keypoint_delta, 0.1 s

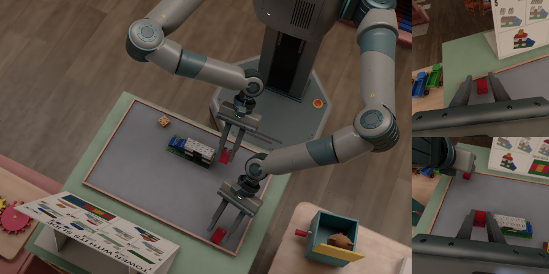R 81 1486 628, -27 76 -59, -91 0 42, 30. L 57 1525 384, -44 68 -58, -80 0 60, 46. Base. Camera 2365, 1 91 42, 100 -1 0

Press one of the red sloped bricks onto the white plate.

R476481509525500501537500477 L500500500 B500500500
